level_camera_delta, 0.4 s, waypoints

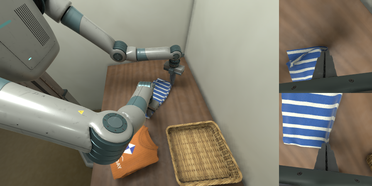R -28 723 383, 1 100 0, 81 -1 -59, 2. L 160 721 640, 1 100 -1, 81 -1 -59, 2. Base. Camera 764, -10 79 61, 99 12 0

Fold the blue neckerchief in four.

R516519489502500502499 L517519488502500502498 B500500500
